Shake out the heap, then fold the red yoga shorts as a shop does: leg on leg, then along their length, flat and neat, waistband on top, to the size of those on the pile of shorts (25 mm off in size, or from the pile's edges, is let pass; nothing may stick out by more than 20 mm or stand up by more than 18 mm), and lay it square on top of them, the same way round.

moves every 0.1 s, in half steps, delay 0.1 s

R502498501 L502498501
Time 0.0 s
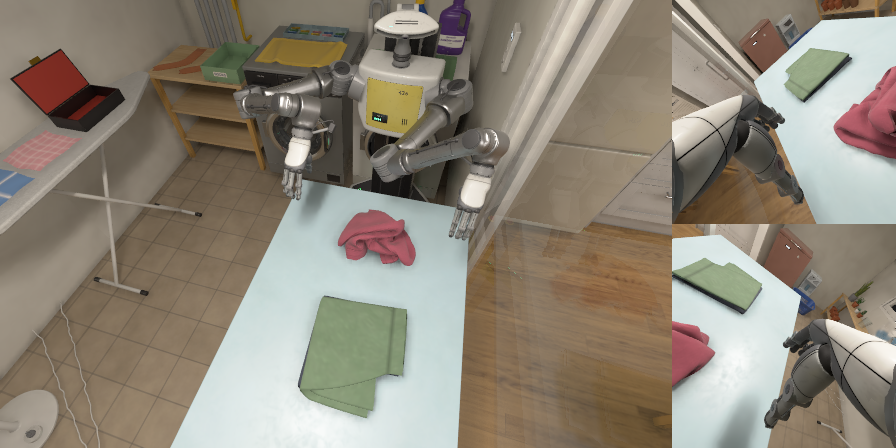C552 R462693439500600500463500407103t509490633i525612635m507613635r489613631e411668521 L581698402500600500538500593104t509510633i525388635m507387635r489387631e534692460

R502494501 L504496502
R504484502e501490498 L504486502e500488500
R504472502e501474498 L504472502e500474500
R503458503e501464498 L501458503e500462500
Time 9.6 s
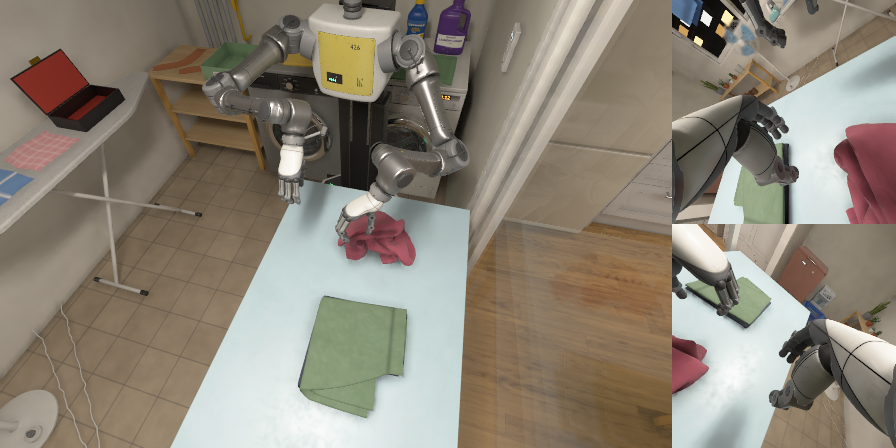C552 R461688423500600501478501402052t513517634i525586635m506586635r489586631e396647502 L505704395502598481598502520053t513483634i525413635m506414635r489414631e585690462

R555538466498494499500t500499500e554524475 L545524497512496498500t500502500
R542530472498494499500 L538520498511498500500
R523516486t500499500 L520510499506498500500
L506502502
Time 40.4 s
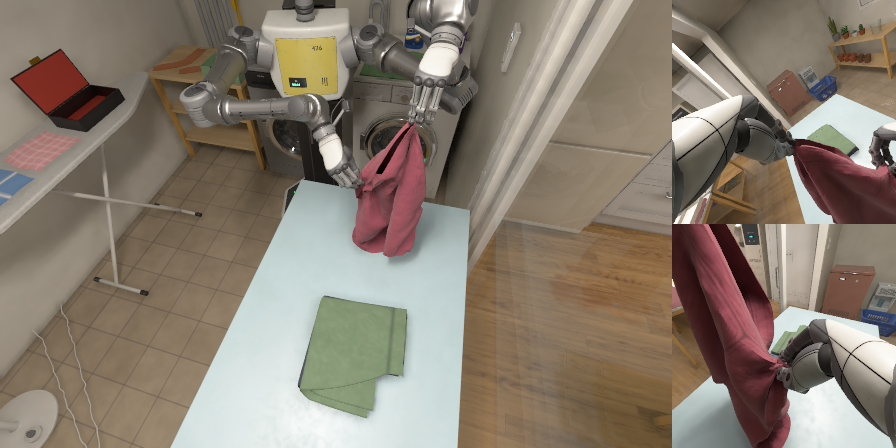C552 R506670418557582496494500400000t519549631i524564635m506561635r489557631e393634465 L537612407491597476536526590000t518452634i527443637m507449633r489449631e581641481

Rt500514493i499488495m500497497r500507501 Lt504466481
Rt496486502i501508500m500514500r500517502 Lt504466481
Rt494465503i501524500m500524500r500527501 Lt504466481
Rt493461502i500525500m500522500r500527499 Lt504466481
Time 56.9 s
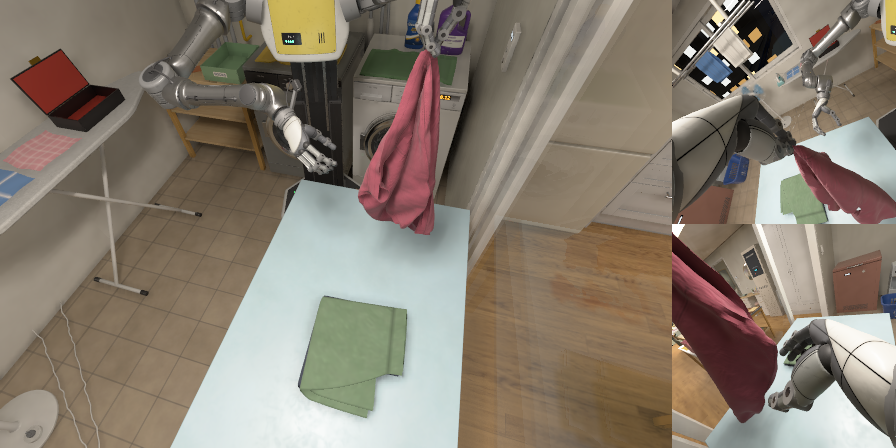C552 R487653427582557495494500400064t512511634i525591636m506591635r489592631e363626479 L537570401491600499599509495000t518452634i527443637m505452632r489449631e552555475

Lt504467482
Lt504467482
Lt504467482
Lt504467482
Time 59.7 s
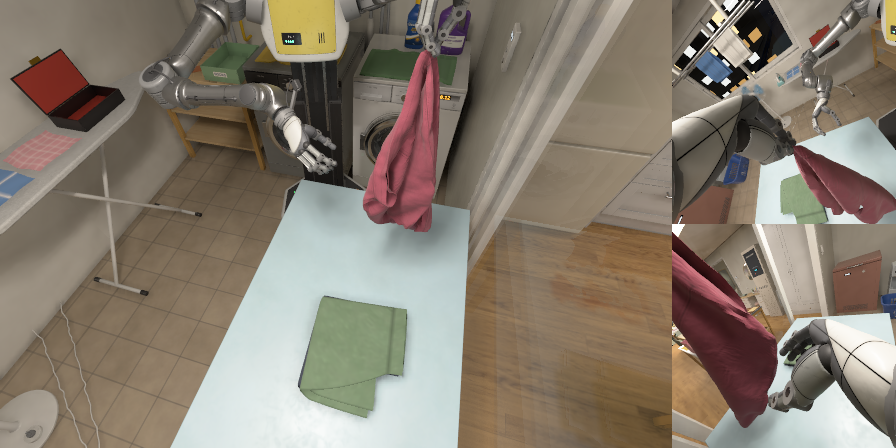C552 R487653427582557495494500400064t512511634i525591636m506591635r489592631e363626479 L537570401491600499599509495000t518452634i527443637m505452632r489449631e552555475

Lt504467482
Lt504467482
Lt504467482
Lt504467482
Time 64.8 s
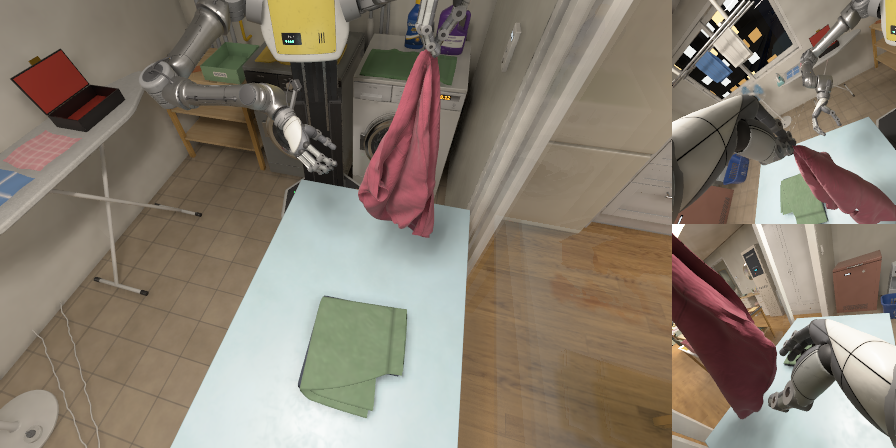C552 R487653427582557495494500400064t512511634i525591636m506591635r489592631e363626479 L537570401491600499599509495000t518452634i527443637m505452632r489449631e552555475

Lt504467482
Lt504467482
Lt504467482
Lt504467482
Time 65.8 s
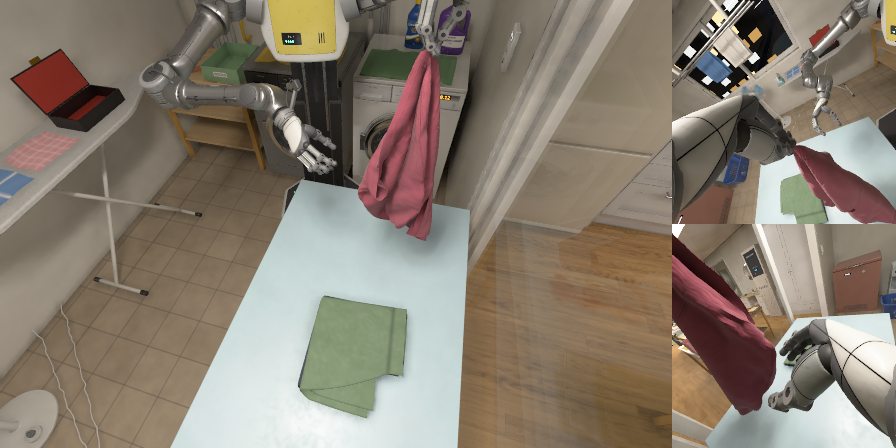C552 R487653427582557495494500400064t512511634i525591636m506591635r489592631e363626479 L537570401491600499599509495000t518452634i527443637m505452632r489449631e552555475

Lt504467482
Lt504467482
Lt504467482
Lt504467482
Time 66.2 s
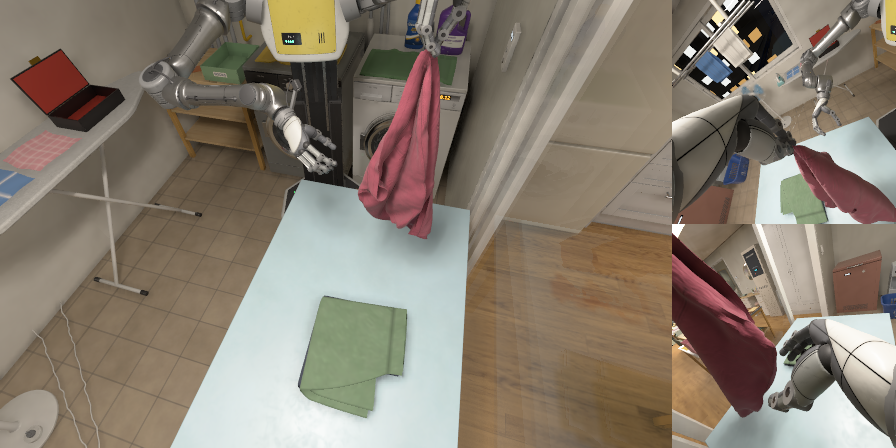C552 R487653427582557495494500400064t512511634i525591636m506591635r489592631e363626479 L537570401491600499599509495000t518452634i527443637m505452632r489449631e552555475

Lt504467482
Lt504467482
Lt504467482
Lt504467482
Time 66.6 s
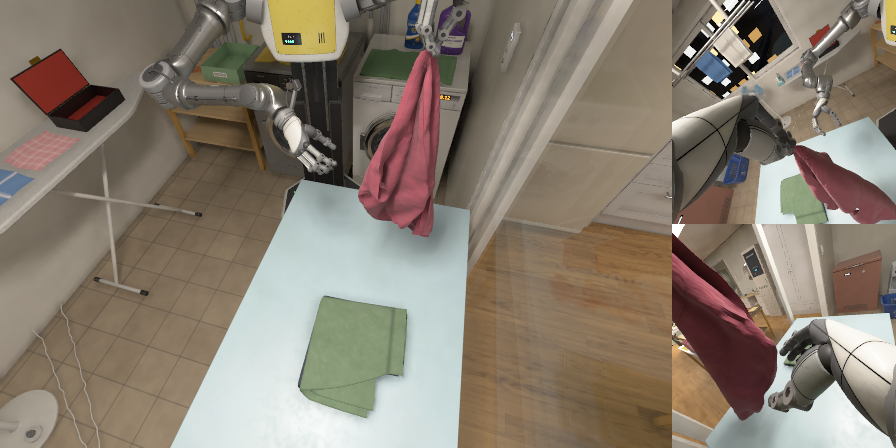C552 R487653427582557495494500400064t512511634i525591636m506591635r489592631e363626479 L537570401491600499599509495000t518452634i527443637m505452632r489449631e552555475

Lt504467482
Lt504467482
Lt504467482
Lt504467482
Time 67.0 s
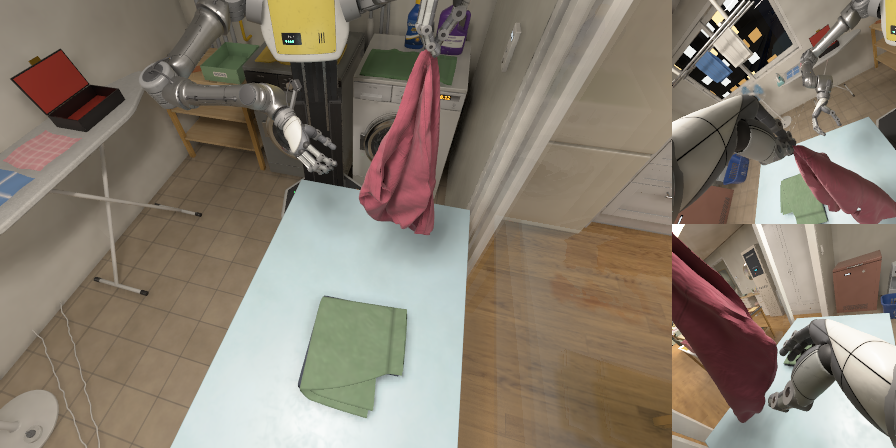C552 R487653427582557495494500400064t512511634i525591636m506591635r489592631e363626479 L537570401491600499599509495000t518452634i527443637m505452632r489449631e552555475

Lt504467482
Lt504467482
Lt504467482
Lt504467482
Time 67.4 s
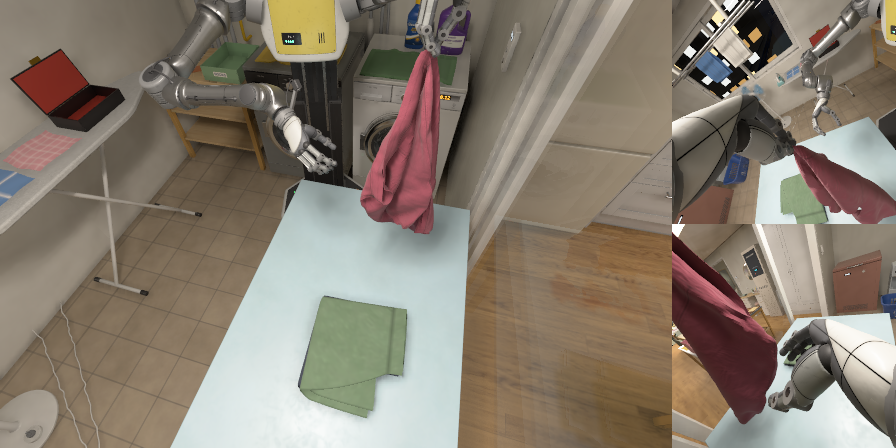C552 R487653427582557495494500400064t512511634i525591636m506591635r489592631e363626479 L537570401491600499599509495000t518452634i527443637m505452632r489449631e552555475

Lt504467482
Lt504467482
Lt504467482
Lt504467482
R497498503t500499500i500501500m500501500r500501500 Lt504467482
R484498507t499496500i500505500m500505500r500505500 L485500520497504501500t504467482
R470500509501496498500t499492500i500508500m500508500r500508500 L473500528497510503500t504467482
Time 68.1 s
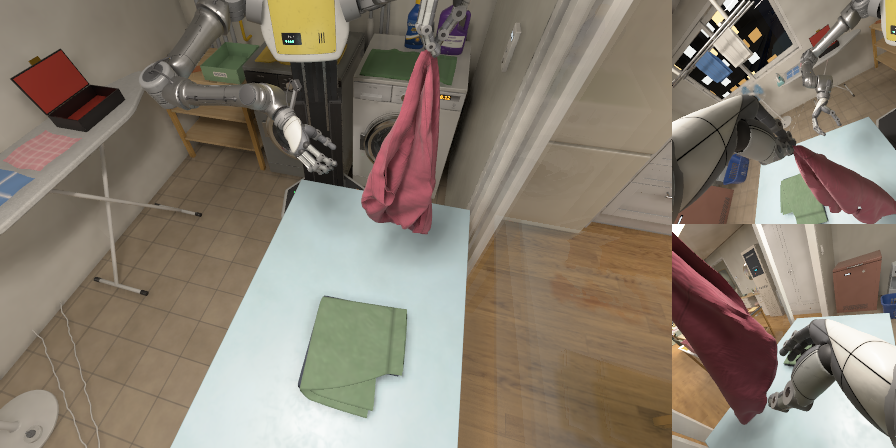C552 R487653427582557495494500400064t512510634i525591636m506591635r489592631e363626479 L537570401491600499599509495000t518452634i527443637m505452632r489449631e552555475

R461500510501494498500 L473502534496512505500t504467482
R454500511499494497500 L469500533494512504500t504467482e532520507
R448502511499494497500 L468500530494512504500t504467482e524516505
R445504512501494498500 L469500528496512505500t504467482e514514502
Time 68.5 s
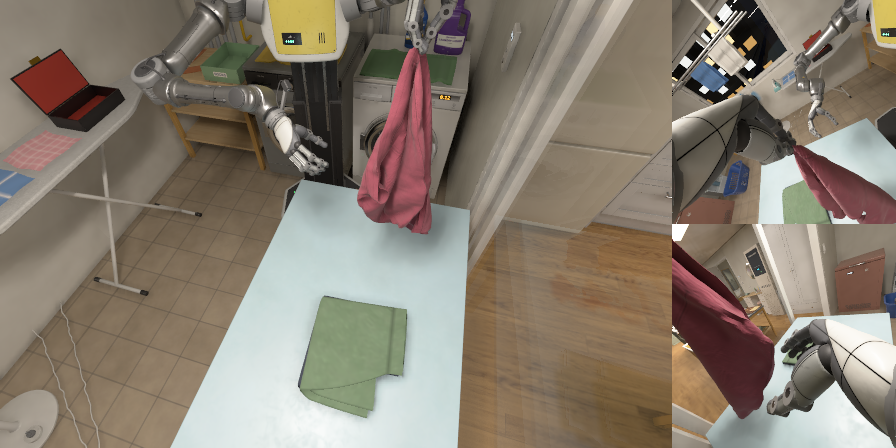C552 R480654428582557498497500400079t511503634i525599636m506599635r489599631e356624483 L532570405489599496599510487000t518452634i527443637m505452632r489449631e564561478

R443504511501492498500 L470500526496512505500t504467482e509514499
R445506512501490498500 L470500525496512505500t504467482e506512502
R445504512501490498500 L472498525496512505500t504467482
R445504514501490498500 L472498525495512502500t504467482
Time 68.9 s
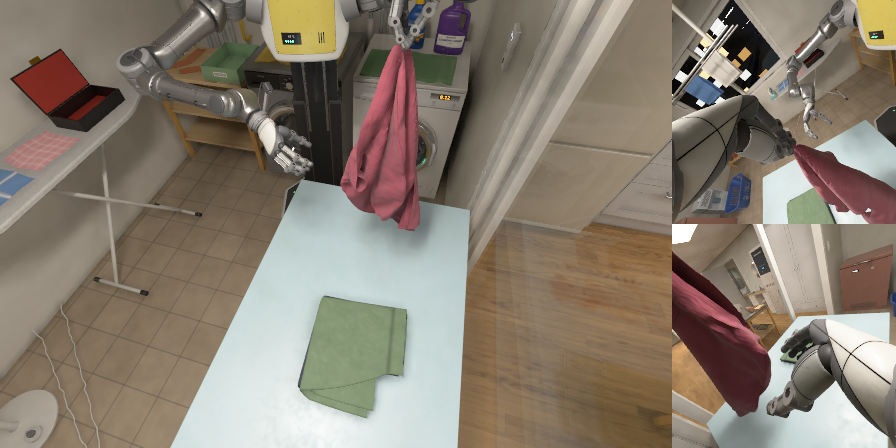C552 R468655430583555502503500400080t511502634i525599636m506599635r489600631e346618488 L525571410486599494597512478000t518451634i527443637m505452632r489449631e569564479

R445504514499490497500 L471498527495512502500t504467482
R447506513499490497500e484408502 L471500527494512504500t504467482
R450506510501490498500 L472500525496512505500t504467482
R453506509501490498500 L475498524496512505500t504467482
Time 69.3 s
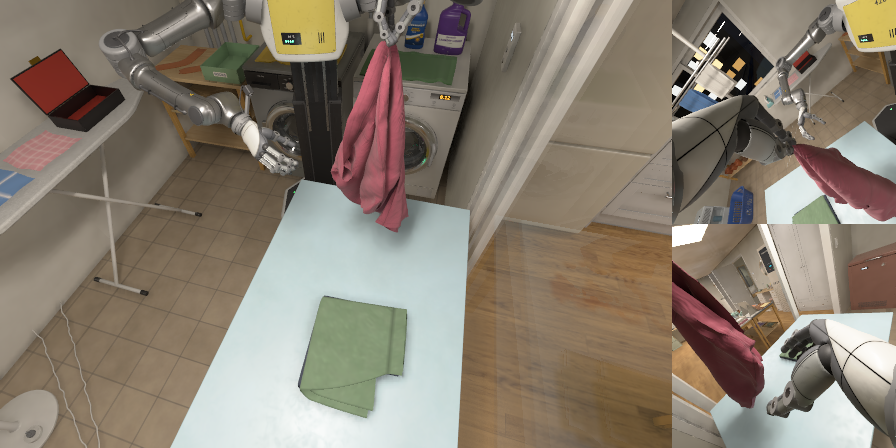C552 R457656432584554508510500400080t511502634i525599636m506599635r489600631e339605492 L519571415484598491594513469000t518451634i527443637m505452632r489449631e572566480

R454506507501490498500 L477500523497512503500t504467482
R457506510501490498500 L475500524495512502500t504467482
R459508511502488501500 L472498525494512504500t504467482
R461508510502488501500 L470498526496512505500t504467482
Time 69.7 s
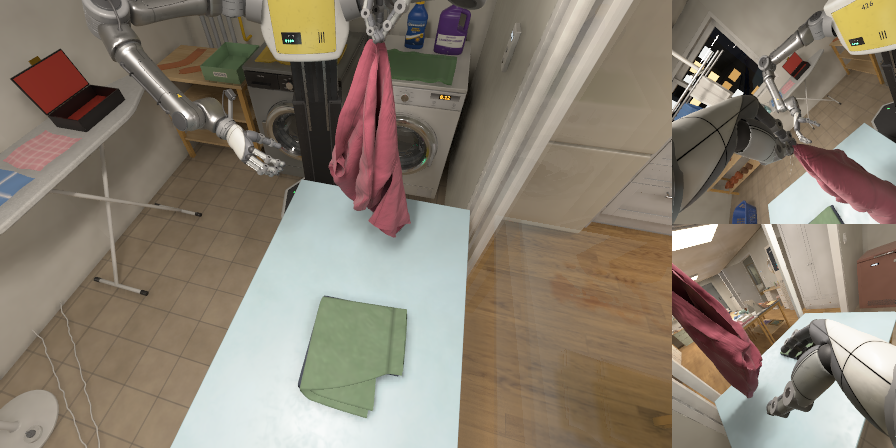C552 R447657433584552514516499401080t511502634i525599636m506599635r489600631e344580489 L514572419481598489591514461000t518451634i527443637m505452632r489449631e573568480

R464508509500488500500 L472498525497512503500t504467482
R466510508501488498500 L472500525495514502500t504467482
R469510507501488498500 L472498525494514504500t504467482
R472510506500488500500 L473498523496512505500t504467482
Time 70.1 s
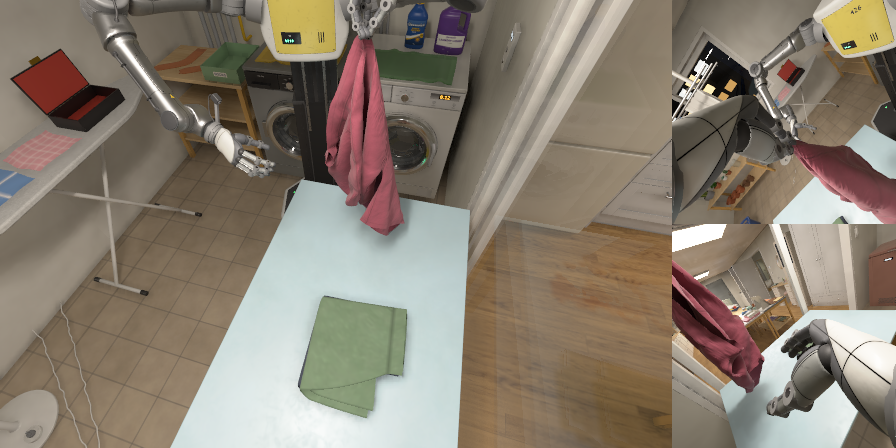C552 R438659435583551521525500403080t511502634i525599636m506599635r489600631e347574488 L508572423478597487587514452000t518451634i527443637m505452632r489449631e573570480

R472508506500488500500 L475498524497512503500t504467482
R474508505500488500500 L474500526495512502500t504467482
R476508505501490498500 L472500525494512504500t504467482e493502495
R481508505501490498500 L473500523496512505500t504467482
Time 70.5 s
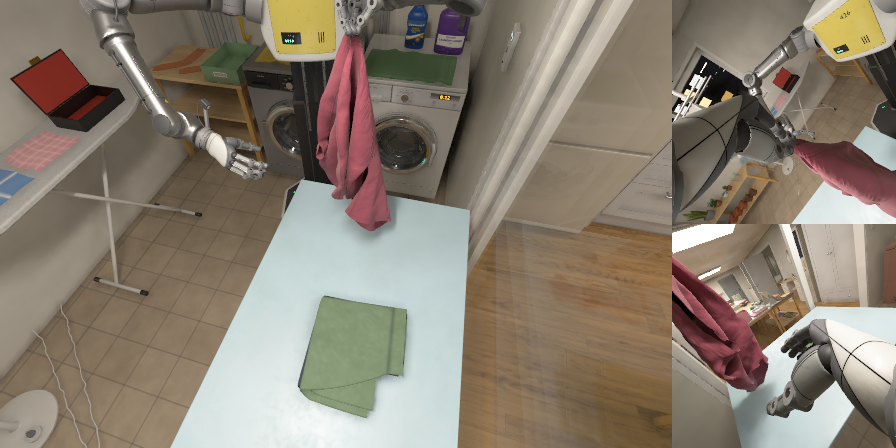C552 R432662436581551528533500406080t511502634i525599636m506599635r489600631e348572487 L502573428474596486582514444000t518451634i527443637m505452632r489449631e573572480

R483508504500490500500 L475498524497512503500t504467482
R484508502500492500500 L473498523495512502500t504467482
R487506501500492500500 L473500523494512504500t504467482
R488506502500492500500 L474500526494512504500t504467482
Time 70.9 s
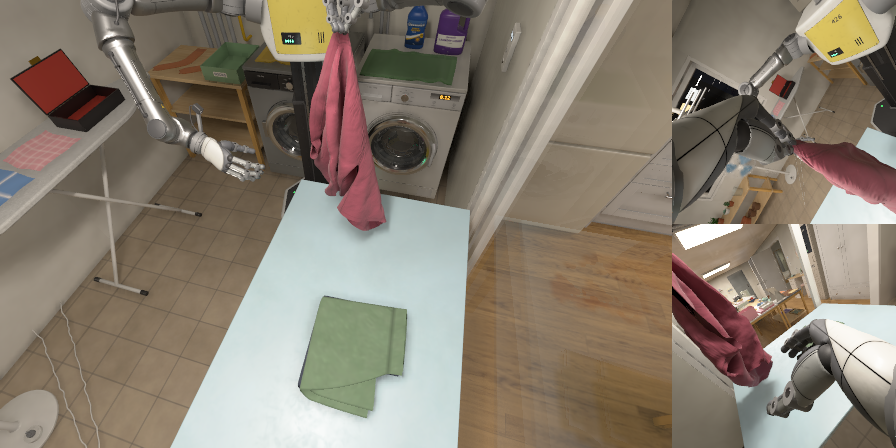C552 R428664436580550534539500408080t511502634i525599636m506599635r489600631e350573486 L496573432471595485576513437000t518451634i527443637m505452632r489449631e573572479

R492506503500494500500 L474498526497512503500t504467482
R494506504500494500500 L474498526497512503500t504467482
L473500523494512504500t504467482
L473500523494512504500t504467482
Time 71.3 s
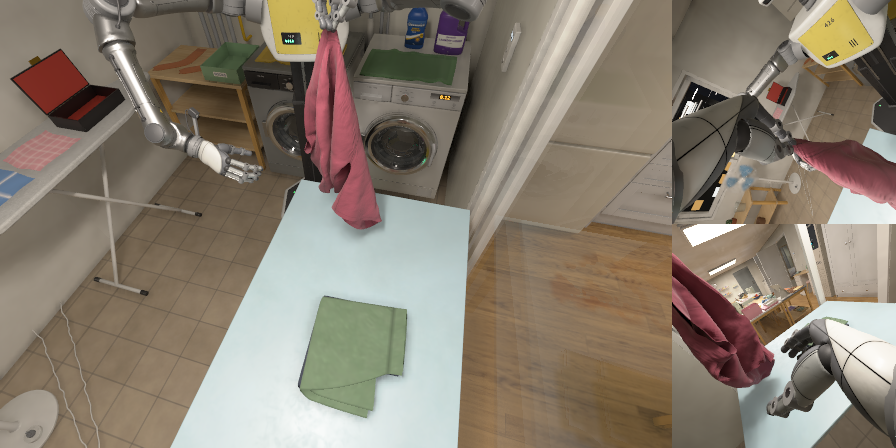C552 R426665436578550538544500410080t511502634i525599636m506599635r489600631e351574485 L490573436467593484570513430000t518451634i527443637m505452632r489449631e571574478

L475498524495512502500t504467482
R501498503500500500500 L474498526495512502500t504467482
L475498524494512504500t504467482e486502492
L475500524496514505500t504467482e486502492
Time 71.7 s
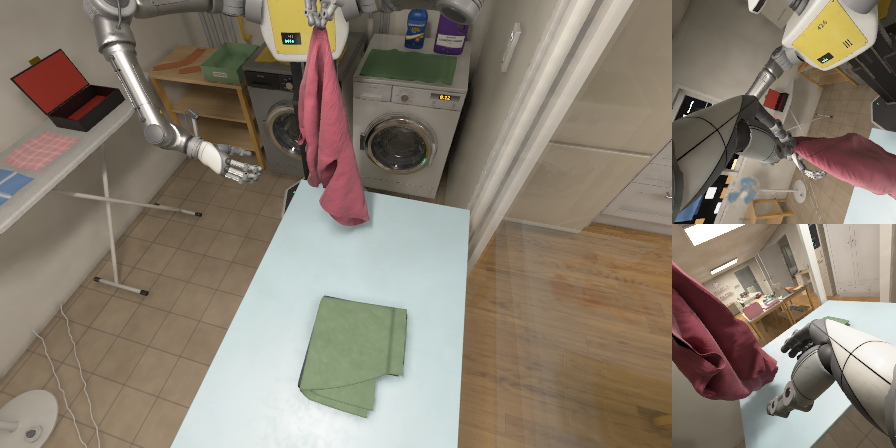C552 R426666436578550538544500410080t511502634i525599636m506599635r489600631e351575484 L484574441464592483563511424000t518451634i527443637m505452632r489449631e569575476

L475500524497512503500t504467482
L475500524495512502500t504467482
L484508517t504467482
L494516508t504467482
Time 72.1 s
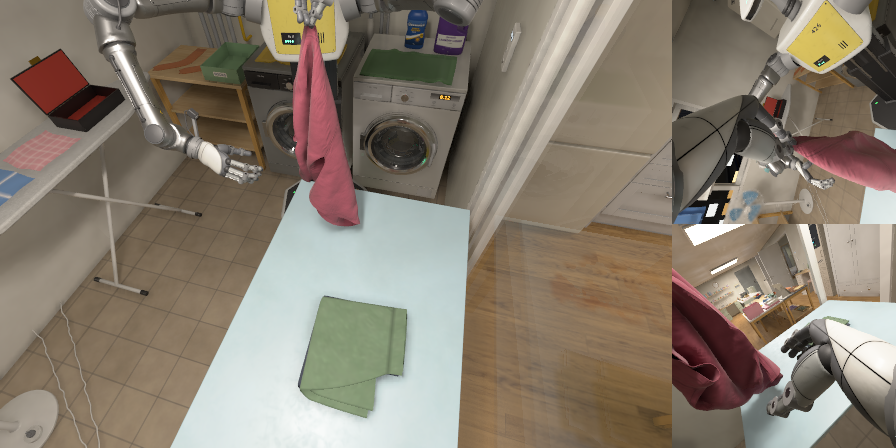C552 R426666436578550538544500410080t511502634i525599636m506599635r489600631e351575484 L478574445461590483556509418000t518451634i527443637m505452632r489449631e567575475

L501526503t504467482
L503532503t504467482
L503536503t504467482
L503538503t504467482
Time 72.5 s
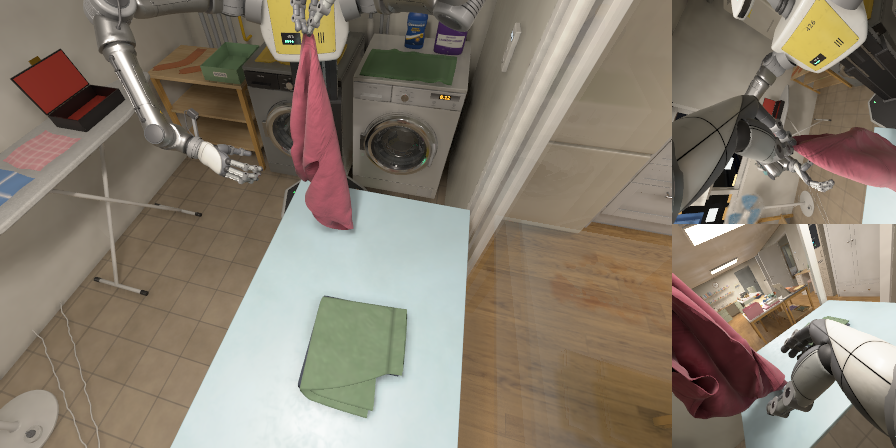C552 R426666436578550538544500410080t511502634i525599636m506599635r489600631e351575484 L477580446460590483555509417000t518451634i527443637m505452632r489449631e568579475

L501536503t504467482
L500534504t504467482e506522500
L500530504t504467482e507516503
L502524505t504467482
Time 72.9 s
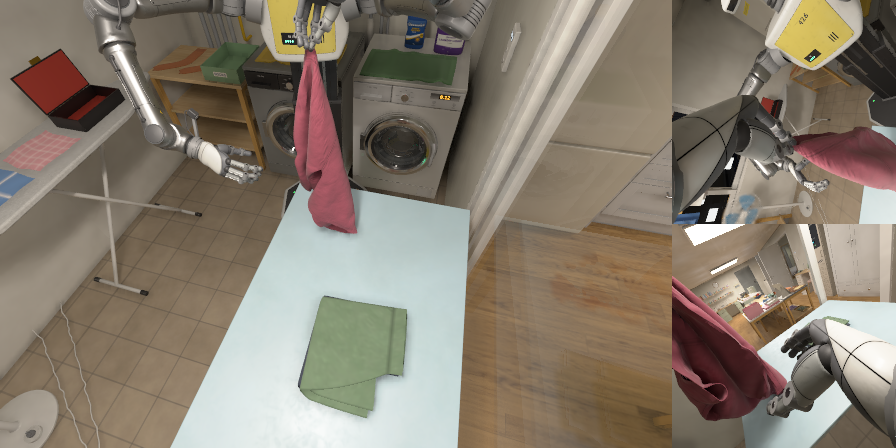C552 R426666436578550538544500410080t511502634i525599636m506599635r489600631e351575484 L477588446460590483555509417000t518451634i527443637m505452632r489449631e571584475

L503512503t504467482
Lt504467482
Lt504467482
Lt504467482
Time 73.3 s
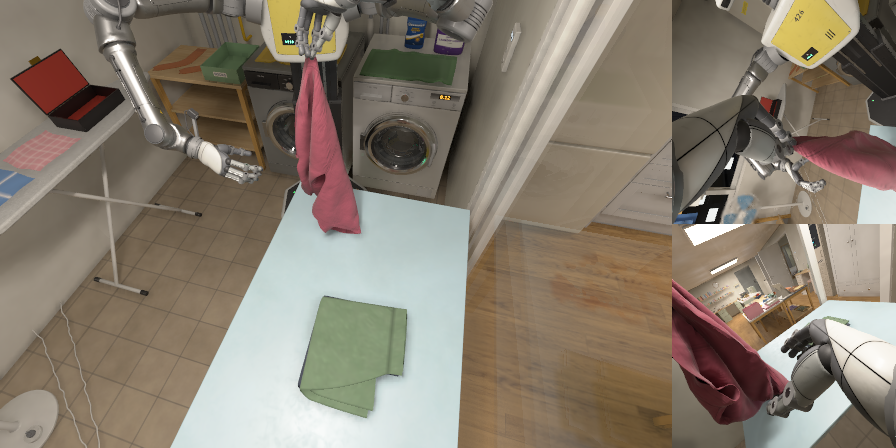C552 R426666436578550538544500410080t511502634i525599636m506599635r489600631e351575484 L478592446460590484555509417000t518451634i527443637m505452632r489449631e572585476

Lt504467482
Lt504467482
Lt504467482
R503496503 L503498503t504467482
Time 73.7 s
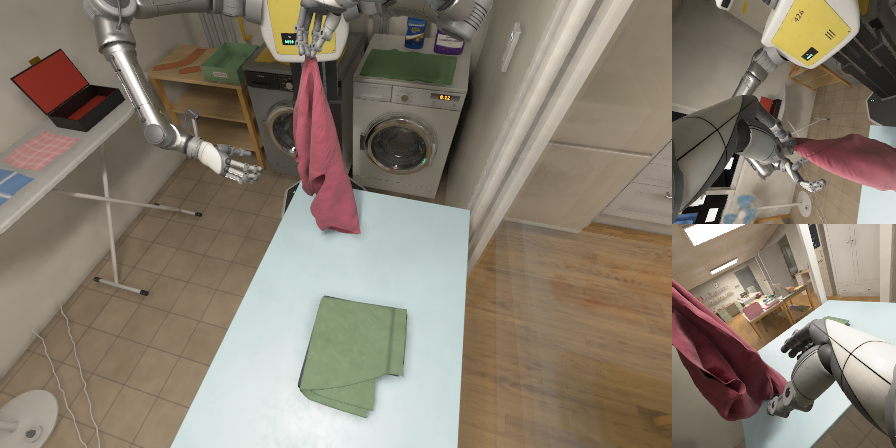C552 R426666436578550538544500410080t511502634i525599636m506599635r489600631e351575484 L478592446460590484555509417000t518451634i527443637m505452632r489449631e572585476

Lt504467482
Lt504467482
Lt504467482
Lt504467482
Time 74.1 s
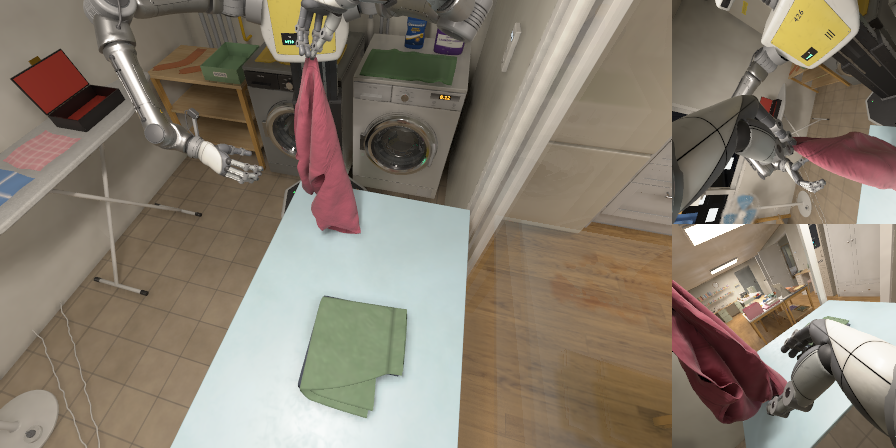C552 R426665436578550538544500410080t511502634i525599636m506599635r489600631e351575484 L478592446460590483555509417000t518451634i527443637m505452632r489449631e572585476

Lt504467482
Lt504467482
Lt504467482
Lt504467482
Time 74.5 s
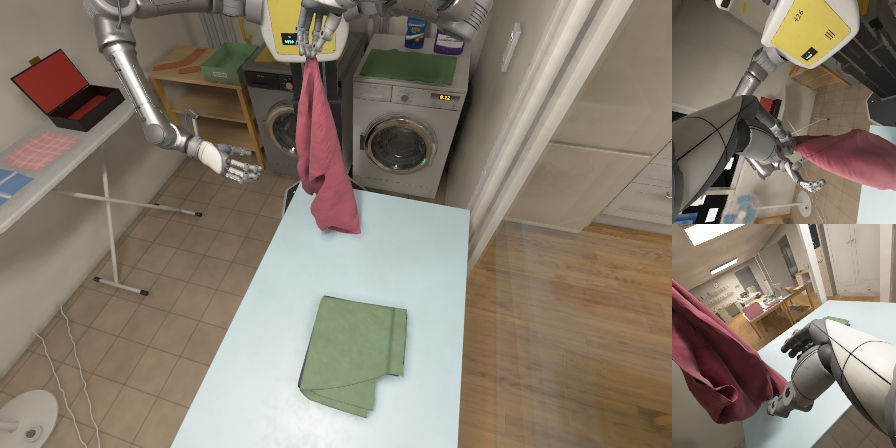C552 R426665436578550538544500410080t511502634i525599636m506599635r489600631e351575484 L478592446460590484555509417000t518451634i527443637m505452632r489449631e572585476

Lt504467482
Lt504467482
Lt504467482
Lt504467482
Lt504467482
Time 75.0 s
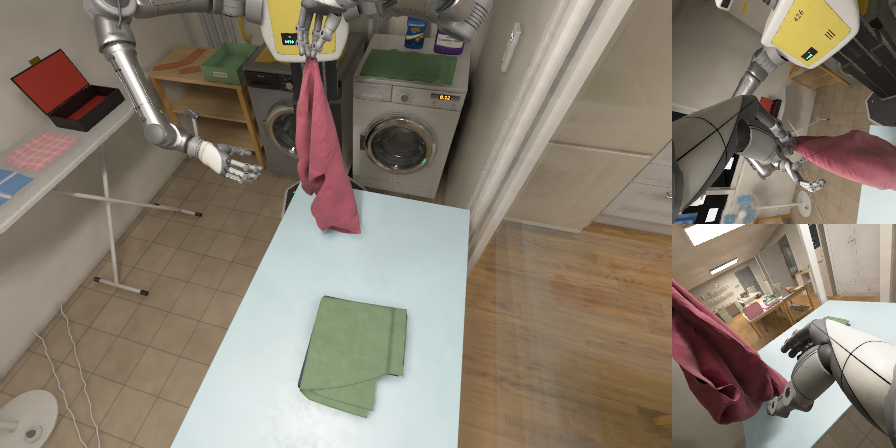C552 R426665436578550538544500410080t511502634i525599636m506599635r489600631e351575484 L478592446460590483555509417000t518451634i527443637m505452632r489449631e572585476

Lt504467482
Lt504467482
Lt504467482
Lt504467482
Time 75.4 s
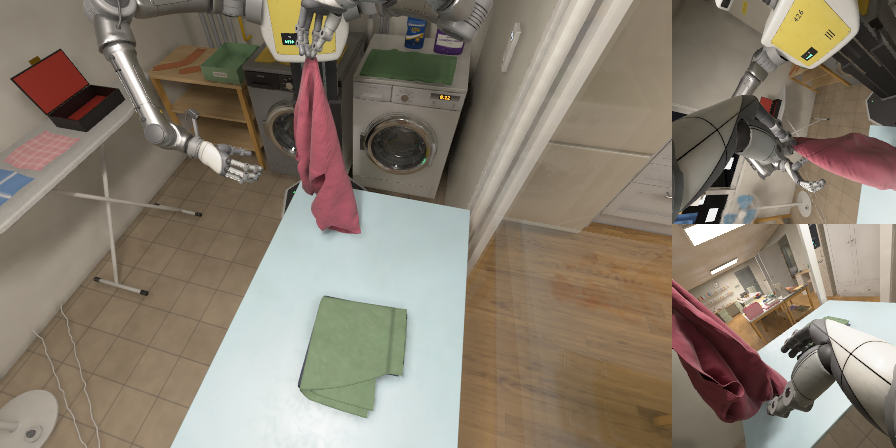C552 R426665436578550538544500410080t511502634i525599636m506599635r489600631e351575484 L478592446460590483555509417000t518451634i527443637m505452632r489449631e572585476

Lt504467482
Lt504467482
Lt504467482
R505500504500498500500t500501500i500498500m500497500r500497500 Lt504467482
R510504506501496498500t501504500i500496500m500495500r500495500 Lt504467482
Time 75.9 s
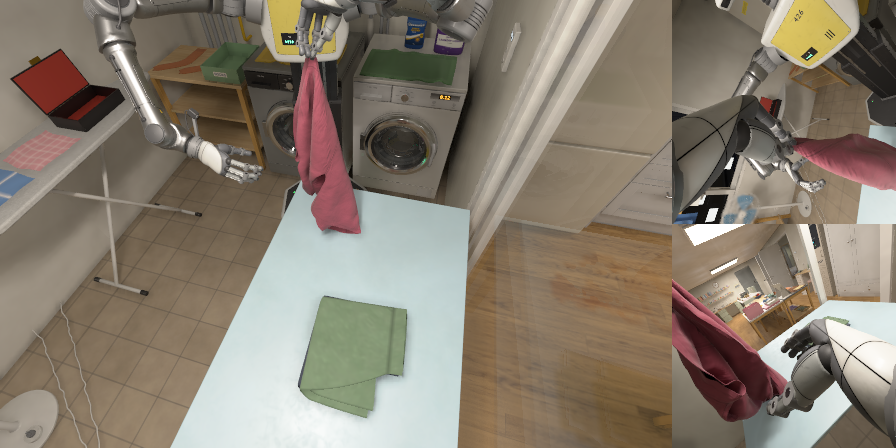C552 R426665436578550538544500410080t511502634i525599636m506599635r489600631e351575484 L478592446460590484555509417000t518451634i527443637m505452632r489449631e572585476

R515508511501494498500t501508500m500495500r500495500 Lt504467482
R519510512501492498500t501503500i500496500m500495500r500495500 Lt504467482
R523512514503490497500t500503500i500496500 Lt504467482
R524514514503490497500t500499500i500501500m501500500 Lt504467482
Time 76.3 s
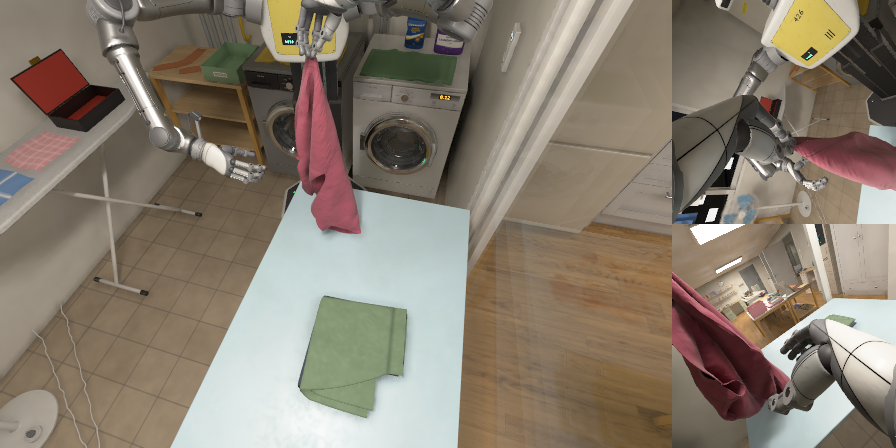C552 R429667438577549542548500412069t512508634i525595636m506593635r489594631e353576483 L478592446460590483555509417000t518451634i527443637m505452632r489449631e572585476

R525514513502490496500t500507500i500497500m500498500 Lt504467482
R527514513502488496500t500499500i500499500m500499500 Lt504467482
R526514515502488496500t500501500i500498500 Lt504467482
R526514515502488496500i500499500 Lt504467482
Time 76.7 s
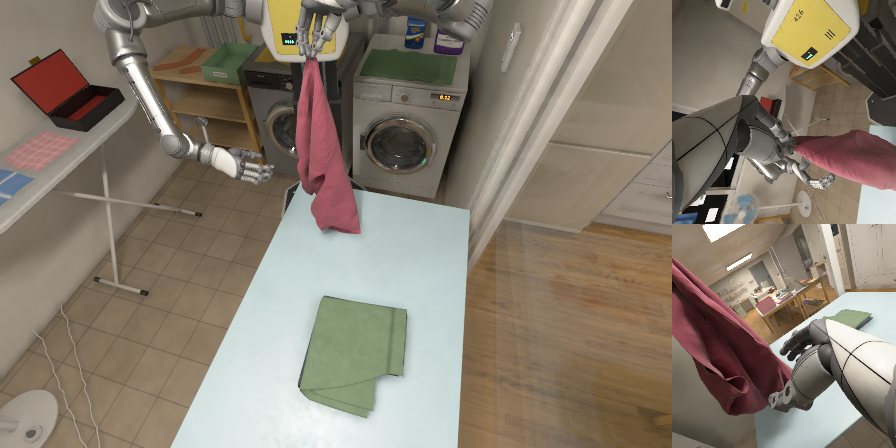C552 R434670440574546549555500417064t512511634i525592636m507591635r489592631e357581479 L478592446460590483555509417000t518451634i527443637m505452632r489449631e572585476

R524512514502490496500 Lt504467482
R524512514502490496500 Lt504467482
R521512513501492498500 Lt504467482
R517510511503492499500 Lt504467482
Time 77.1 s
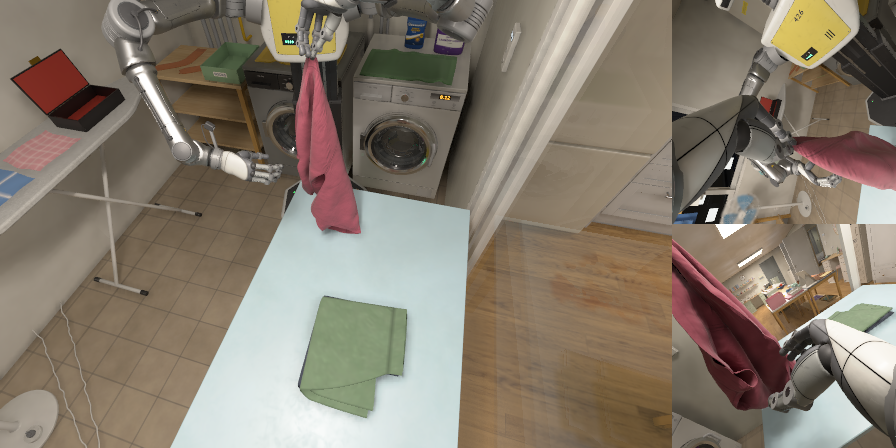C552 R439673443571543556562500421064t512510634i525591636m507591635r489592631e361585476 L478592446460590483555509417000t518451634i527443637m505452632r489449631e572585476

R512506507 Lt504467482
R507502505 Lt504467482
R503498503498500499500 Lt504467482
Lt504467482
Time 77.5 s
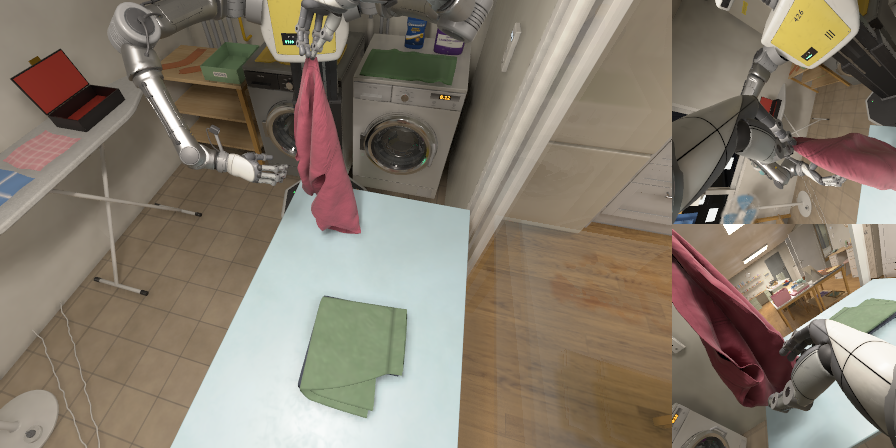C552 R442675444569542559565500424064t512510634i525591636m507591635r489592631e364587475 L478592446460590483555509417000t518451634i527443637m505452632r489449631e572585476

Lt504467482
R500496504500498500500t500502500i500498500m500497500r500497500 Lt504467482
R505494509500494500500t500501500i500499500m500499500 Lt504467482
R511492511500490500500t500512499i500494500m500496500 Lt504467482
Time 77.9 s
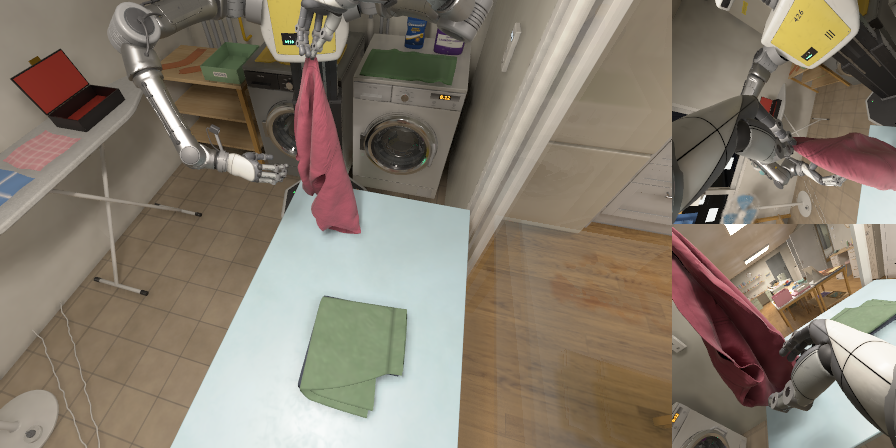C552 R442675445569542559566500424062t512511634i525590636m507589635r489590631e364587475 L478592446460590483555509417000t518451634i527443637m505452632r489449631e572585476

R514490514500486500500t500501500i500498500m500499500 Lt504467482
R516490519500486500500t500504500i500496500m500498500 Lt504467482
R517492522500488500500t499496500i500502500m500501500 Lt504467482
R519496523500490500500t500498500 Lt504467482
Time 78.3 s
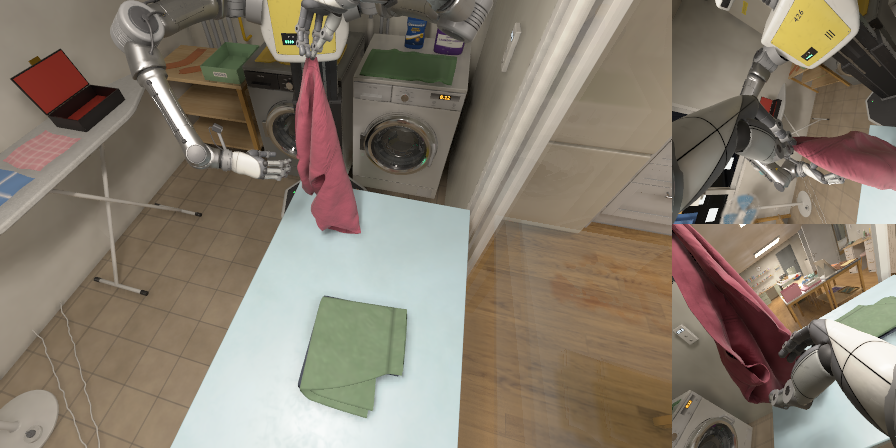C552 R445673448563542565572500431054t513516634i525586636m507588635r489589631e367586473 L478592446460590484555509417000t518451634i527443637m505452632r489449631e572585476

R519498523500492500500 Lt504467482
R518500525500494500500 Lt504467482
R518502525500494500500 Lt504467482
R518504525 Lt504467482
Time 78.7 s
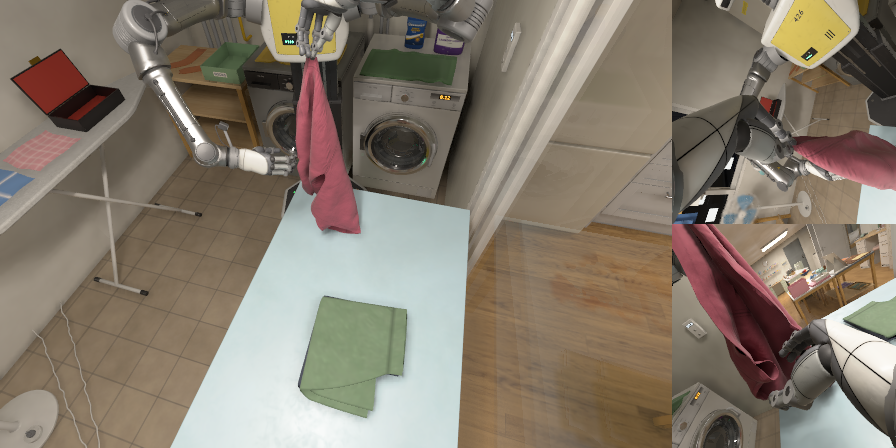C552 R448673452559542569576500435058t513514634i525588636m507589635r489589631e369585472 L478592446460590484555509417000t518451634i527443637m505452632r489449631e572585476

R519506523500498500500 Lt504467482
R515508521 Lt504467482
R512508518 Lt504467482
R509506515 Lt504467482
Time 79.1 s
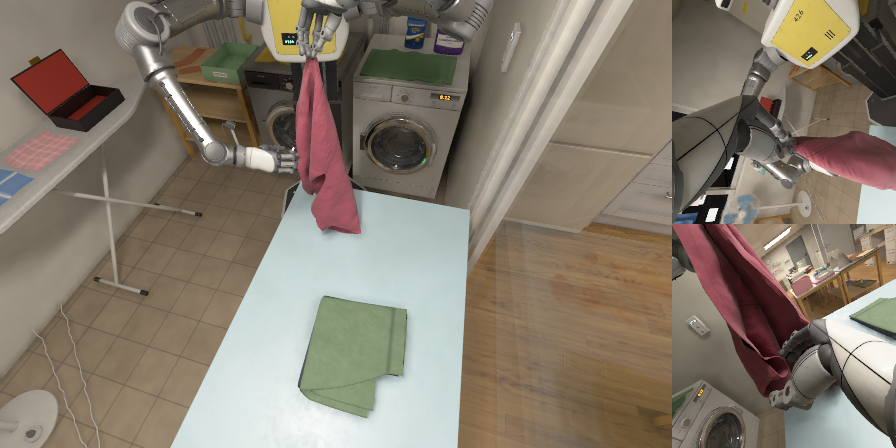C552 R452675457558542570577500436058t513514634i525588636m507589635r489589631e371586472 L478592446460590484555509417000t518451634i527443637m505452632r489449631e572585476

Lt504467482
R500500504 Lt504467482
Lt504467482
Lt504467482
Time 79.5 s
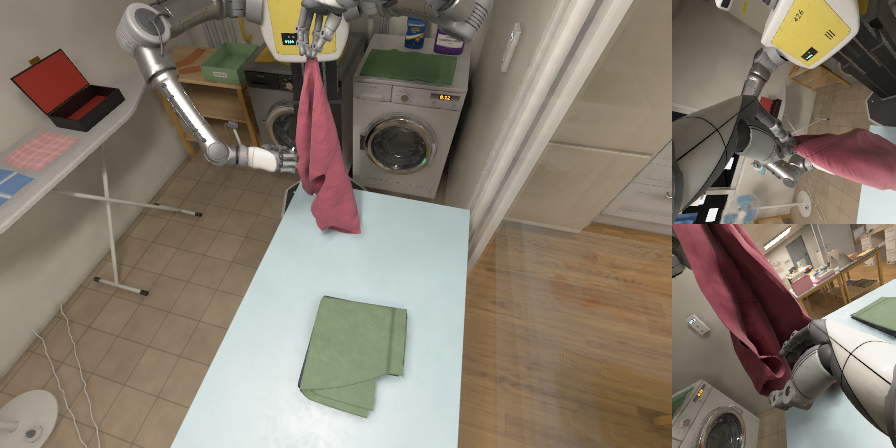C552 R453676458558542570577500436058t513514634i525588636m507589635r489589631e371587472 L478592446460590484555509417000t518451634i527443637m505452632r489449631e572585476

Lt504467482
Lt504467482
R498498504 Lt504467482
Lt504467482
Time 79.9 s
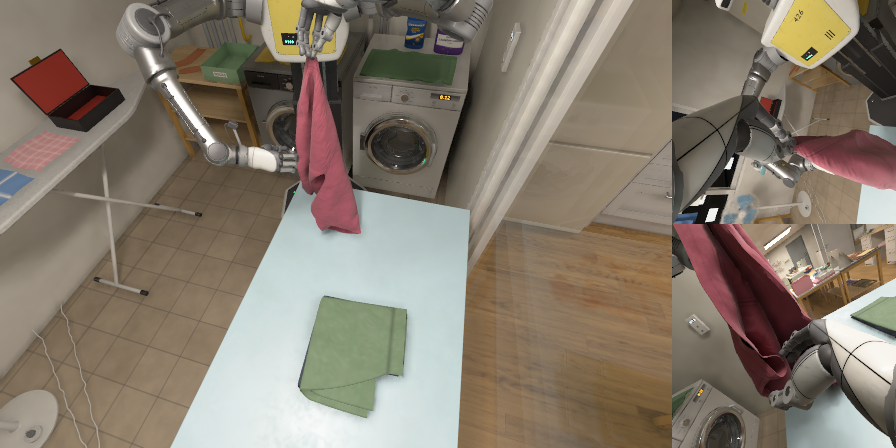C552 R453676458558542570577500436058t513514634i525588636m507589635r489589631e371587472 L478592446460590484555509417000t518451634i527443637m505452632r489449631e572585476

Lt504467482
Lt504467482
Lt504467482
Lt504467482
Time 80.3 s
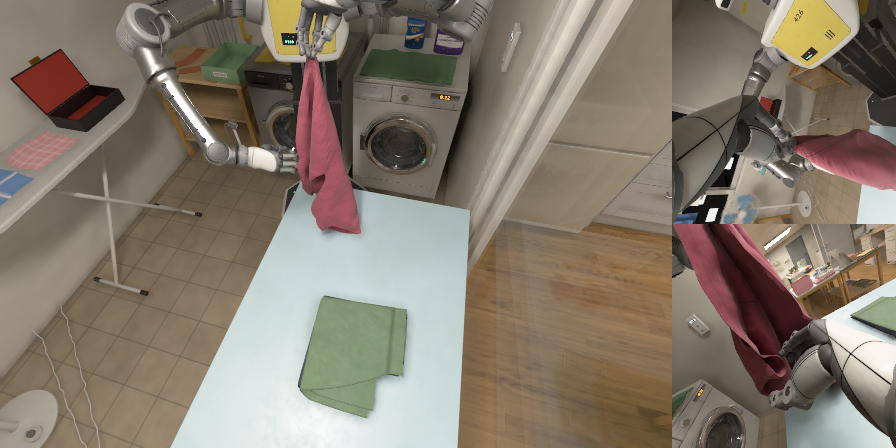C552 R453676458558542570577500436058t513514634i525588636m507589635r489589631e371587472 L478592446460590484555509417000t518451634i527443637m505452632r489449631e572585476

Lt504467482
Lt504467482
Lt504467482
Lt504467482
Lt504467482
Rt500501500i500499500m500499500r500499500 Lt504467482
R498496506t501505500i500496500m500495500r500495500 Lt504467482
R499492508i500495500 Lt504467482
R500490511t501504500i500495500m500495500r500495500 Lt504467482
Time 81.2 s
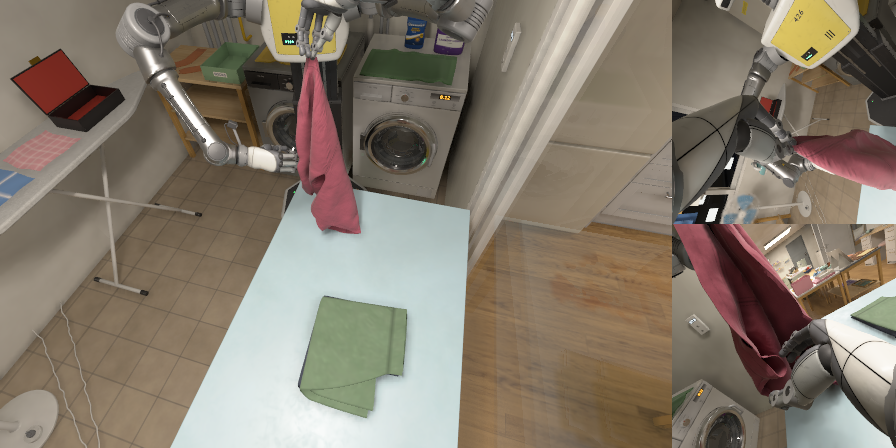C552 R453676458558542570577500436055t513515634i525587636m507587635r489587631e371586472 L478592446460590484555509417000t518451634i527443637m505452632r489449631e572585476

R499488513t501504500i500494500m500495500r500495500e507488499 Lt504467482
R499488513t501504500i500494500m500495500r500495500e507488499 Lt504467482
R501488509t501504500i500494500m500495500r500495500e503496499 Lt504467482
R500494506t501504500i500494500m500495500r500495500 Lt504467482
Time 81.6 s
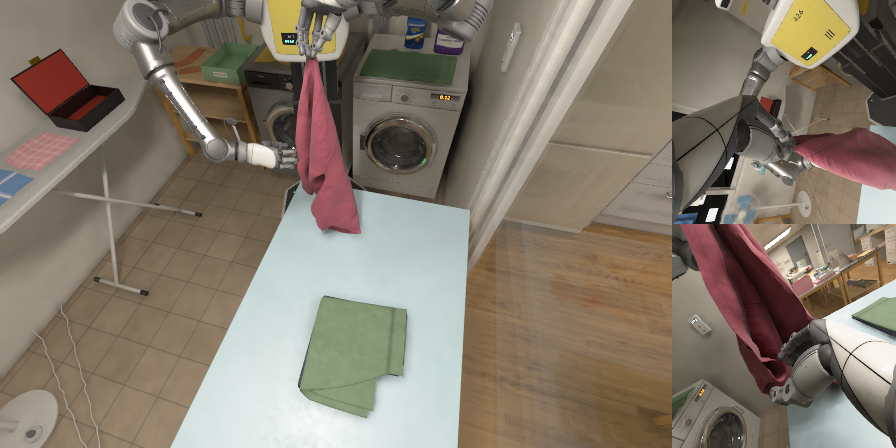C552 R453674460558542570577500436042t514521634i525579636m507580635r489581631e371584472 L478592446460590483555509417000t518451634i527443637m505452632r489449631e572585476

R498496504t501504500i500494500m500495500r500495500 Lt504467482
Rt501504500i500494500m500495500r500495500 Lt504467482
Rt501504500i500494500m500495500r500495500 Lt504467482
Rt501504500i500494500m500495500r500495500 Lt504467482
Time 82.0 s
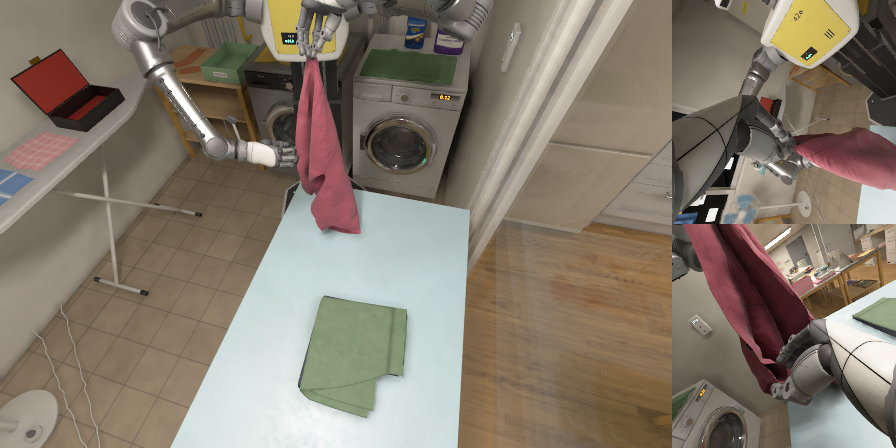C552 R453673460558542570577500436030t514526634i525572636m507573635r489574631e370583472 L478592446460590483555509417000t518451634i527443637m505452632r489449631e572585476

Rt501504500i500493500m500495500r500495500 Lt504467482
Rt501504500i500493500m500495500r500495500 Lt504467482
Rt501504500i500493499m500495500r500495500 Lt504467482
Rt501504500i500493499m500495500r500495500 Lt504467482
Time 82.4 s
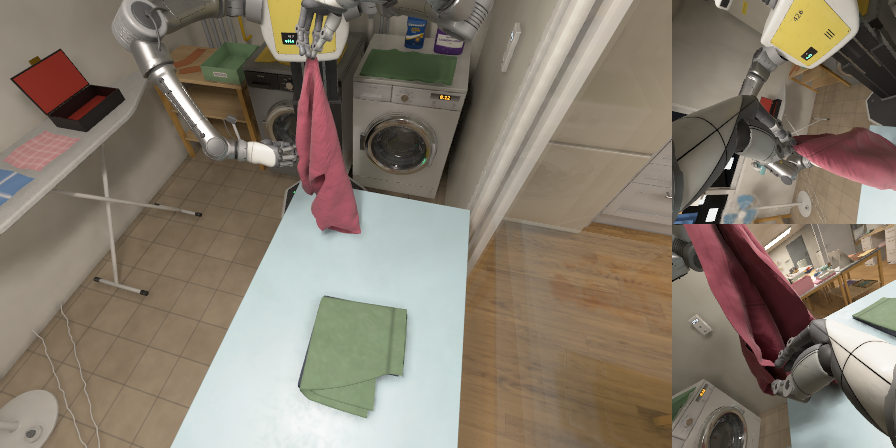C552 R453673460558542570577500436018t515531634i525563636m506567635r489568631e370583472 L478592446460590484555509417000t518451634i527443637m505452632r489449631e572585476

Rt501505500i500494500m500495500r500495500 Lt504467482
Rt501505500i500495500m500495500r500495500 Lt504467482
Rt501505500i500495499m500495500r500495500 Lt504467482
Rt501505500i500495499m500495500r500495500 Lt504467482
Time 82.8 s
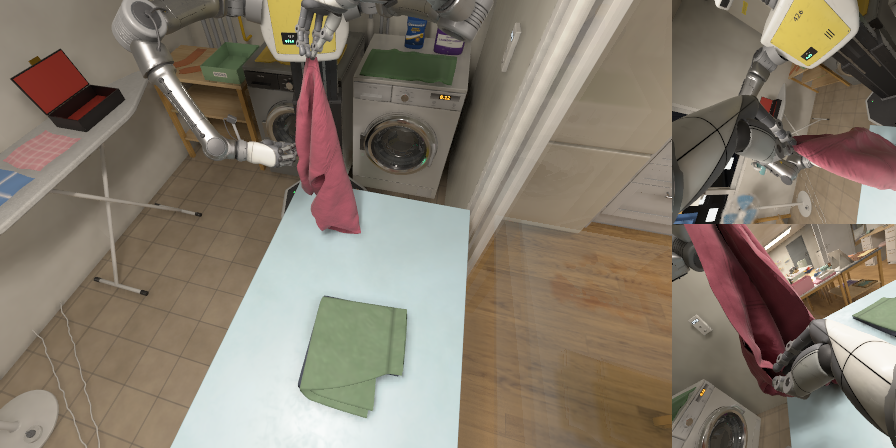C552 R453673460558542570577500436005t516536634i525556636m506560636r489561632e370583472 L478592446460590484555509417000t518451634i527443637m505452632r489449631e572585476

Rt501505500m500494499r500494500 Lt504467482
Rt501505500m500494499r500494500 Lt504467482
Rt501505500m500495500r500495500 Lt504467482
Rt501506500 Lt504467482
